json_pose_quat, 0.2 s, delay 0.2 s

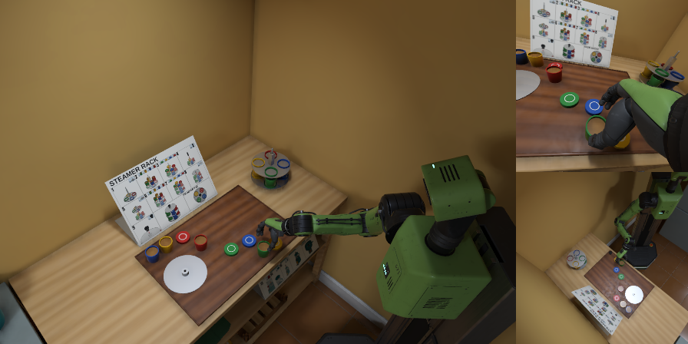R 437 -333 90, 31 15 -94, 46 -89 0, 64, tips 15 7 124, 24 86 125, 6 86 125, -10 40 66. Base. Camera 506 516 1259, -2 -73 -69, -100 -1 4
{"arm": {"position": [0.437, -0.333, 0.090], "rotation": [0.040, -0.957, -0.233, -0.169], "gripper": 0.064, "thumb": [0.015, 0.007, 0.124], "index": [0.024, 0.086, 0.125], "middle": [0.006, 0.086, 0.125], "ring": [-0.010, 0.040, 0.066]}, "base": [0.000, 0.000, 0.000]}

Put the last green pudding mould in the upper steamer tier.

{"arm": {"position": [0.437, -0.333, 0.077], "rotation": [0.042, -0.954, -0.245, -0.169], "gripper": 0.065, "middle": [0.006, 0.087, 0.125]}}
